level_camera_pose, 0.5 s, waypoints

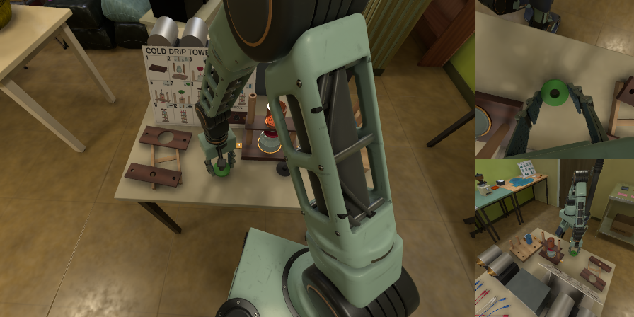R -58 655 356, 1 100 0, -89 1 -45, 59. Base. Camera 695, 0 86 51, 100 0 0
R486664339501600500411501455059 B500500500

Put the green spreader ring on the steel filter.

R507620346500600500428500431050
